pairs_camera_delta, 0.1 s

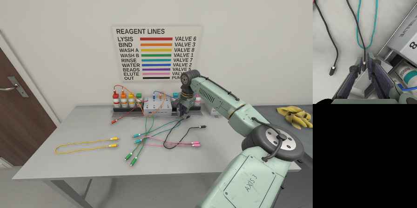R 164 64 707, 2 76 65, -56 -53 64, 14. Base. Head 6 36. Camera 1364, 0 -81 -58

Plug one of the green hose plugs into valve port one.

position x=+0 y=+14 z=+13 rotation rx=-0.4 ry=+0.3 rz=+0.5 | head pan=+0.0 tilt=+0.1
